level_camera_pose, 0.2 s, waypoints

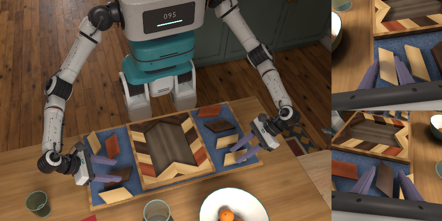R -201 1031 590, 70 67 25, 34 0 -94, 65. L 275 1064 678, -65 73 -18, -28 -1 96, 43. Base. Camera 1105, -1 76 65, 100 1 0
R450758397570567525534500406065 L569766419435573482472499596043 B500500500

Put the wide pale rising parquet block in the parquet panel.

L568761420435573481472499596033
